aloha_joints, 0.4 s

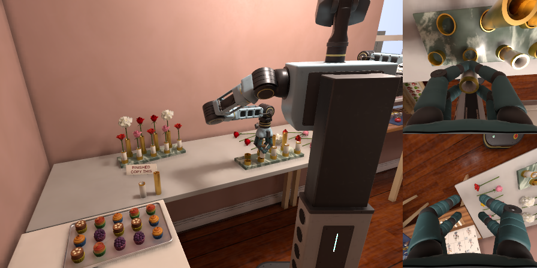R joints 107 65 -102 87 -83 94 111, 501 -389 1135, 0 0 -100, 0 100 0, 32, tips 19 -24 131, 19 24 131, -19 24 131, -19 -24 131. L joints 41 48 -72 118 -127 87 -6, 356 154 895, 0 0 -100, 31 -95 0, 0, tips 19 2 129, 19 -5 130, -19 -5 130, -19 2 130. Torso joints 809. Base. Camera -831 439 1442, 93 4 -35, 3 -100 -3
[0.710, 0.840, -1.252, 2.067, -2.220, 1.516, -0.104, 0.00, 0.019, 0.002, 0.129, 0.019, -0.005, 0.130, -0.019, -0.005, 0.130, -0.019, 0.002, 0.130, 1.872, 1.134, -1.784, 1.517, -1.449, 1.638, 1.944, 0.29, 0.019, -0.024, 0.131, 0.019, 0.024, 0.131, -0.019, 0.024, 0.131, -0.019, -0.024, 0.131, 0.809, 0.000, 0.000, 0.000]

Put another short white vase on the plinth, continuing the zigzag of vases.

[0.728, 0.817, -1.254, 2.024, -2.219, 1.530, -0.123, 0.00, 0.019, -0.002, 0.127, 0.019, 0.005, 0.125, -0.019, 0.004, 0.125, -0.019, -0.009, 0.124, 1.872, 1.134, -1.784, 1.516, -1.449, 1.638, 1.944, 0.29, 0.019, -0.023, 0.131, 0.019, 0.024, 0.131, -0.019, 0.024, 0.131, -0.019, -0.024, 0.131, 0.809, 0.000, 0.000, 0.000]
